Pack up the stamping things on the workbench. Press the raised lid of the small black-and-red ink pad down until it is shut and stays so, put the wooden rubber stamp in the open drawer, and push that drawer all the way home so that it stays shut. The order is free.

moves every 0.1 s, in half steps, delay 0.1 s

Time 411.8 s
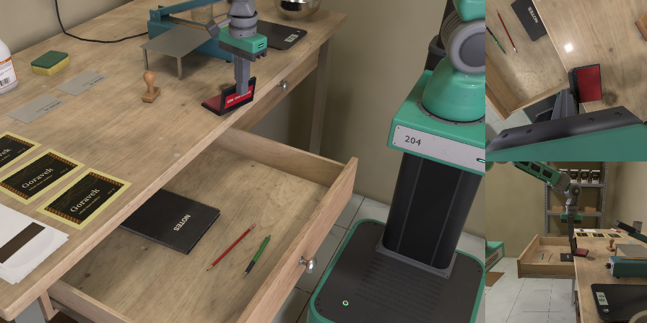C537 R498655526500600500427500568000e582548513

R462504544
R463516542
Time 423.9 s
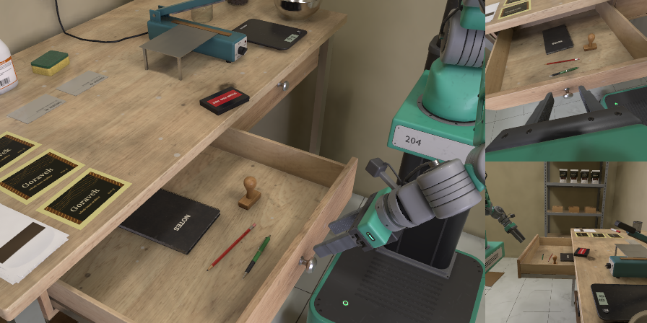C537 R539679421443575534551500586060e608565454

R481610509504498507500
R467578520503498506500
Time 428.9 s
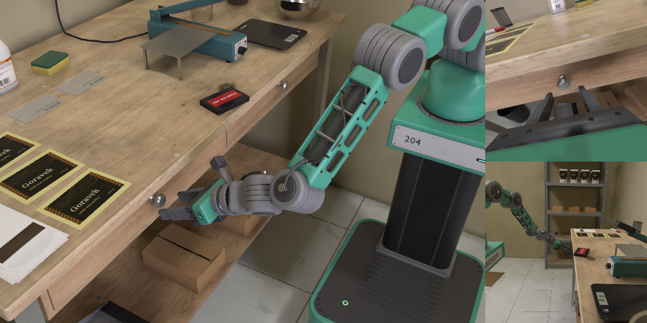C537 R463695465425550544550500586060e567598461

R546474471
R522486488
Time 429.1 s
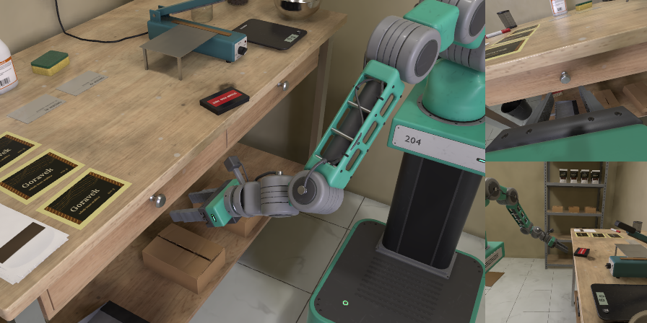C537 R467692462425550543550500586060e569596459

hold
hold
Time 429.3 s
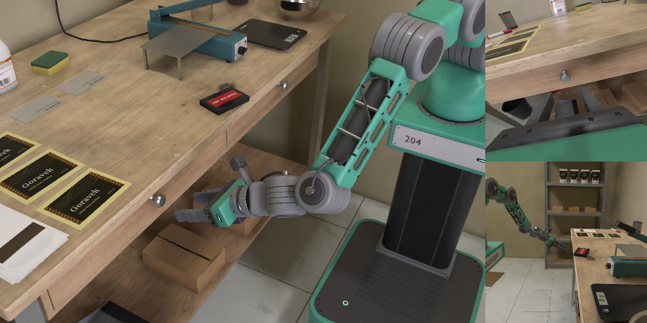C537 R469691461425550544551500586060e571594458

R498500504
hold
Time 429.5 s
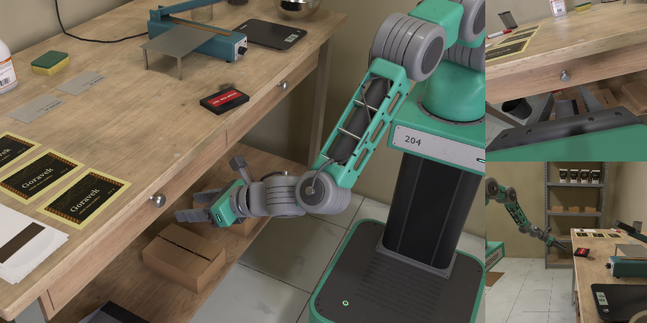C537 R469691461425550544551500586060e571594458

hold
hold
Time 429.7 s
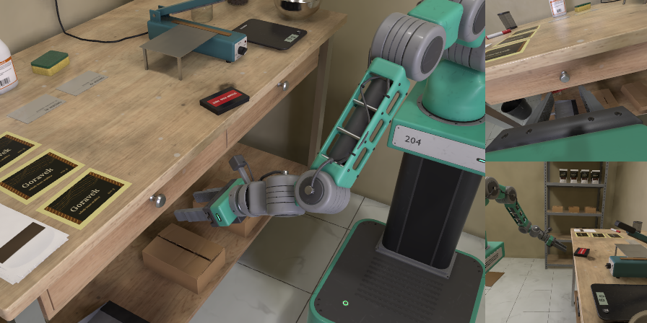C537 R469691462425550544551500586060e571594458

hold
R500500500
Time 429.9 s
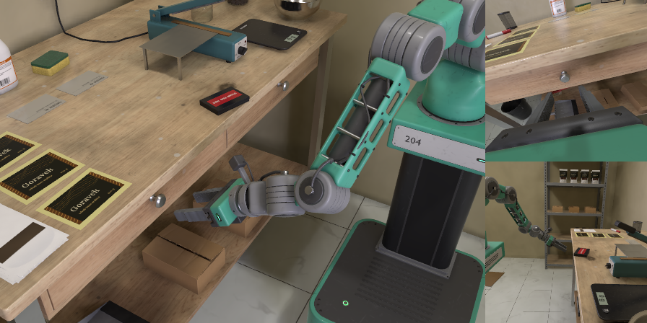C537 R469691462425550544551500586060e571594458

hold
hold
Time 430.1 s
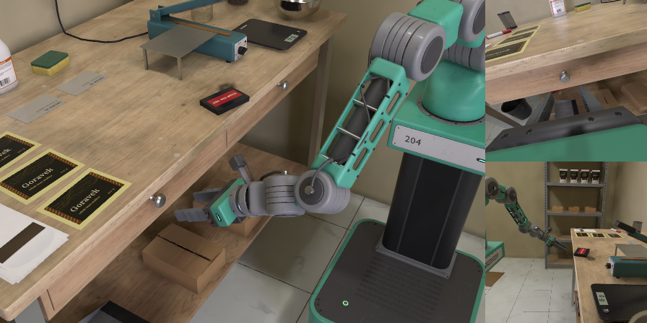C537 R469691462425550544551500586060e571594458

hold
hold
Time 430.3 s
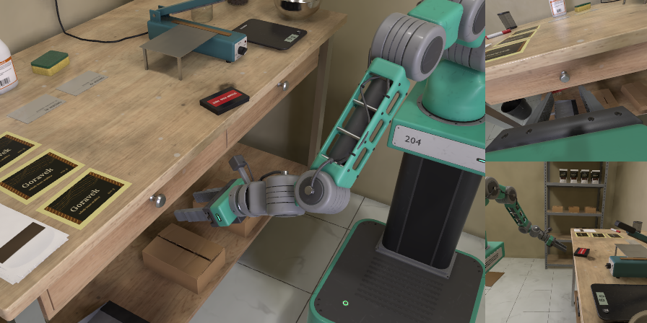C537 R469691462425550544551500586060e571594458

done
